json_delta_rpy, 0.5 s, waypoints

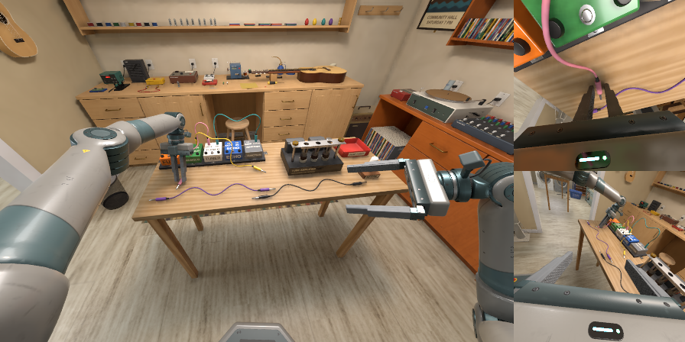R 461 -249 239, 35 84 -42, 94 -32 13, 128. L 702 367 23, -41 3 -91, -8 -100 1, 24. Camera 140 0 580, 75 2 -67, 2 -100 0

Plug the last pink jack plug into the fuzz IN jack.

{"right": {"position": {"x": -0.7, "y": 0.4, "z": 0.3}, "rotation": {"roll": 0.0, "pitch": -0.1, "yaw": 0.0}}, "left": {"position": {"x": -2.1, "y": 0.7, "z": -5.0}, "rotation": {"roll": 0.2, "pitch": -0.1, "yaw": 0.0}, "grip": 0.00}}
